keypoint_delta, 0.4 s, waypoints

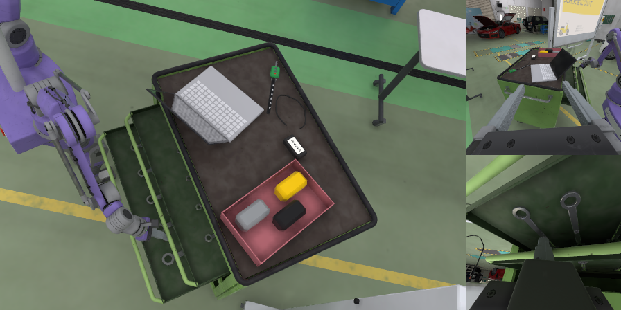R -62 1446 302, 63 78 -6, 9 0 100, 0. L -227 987 1265, 59 31 -75, -76 -10 -64, 80. Camera 2209, 12 90 42, 99 -14 0

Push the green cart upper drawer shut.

R581503533513491513510491513 L500500500
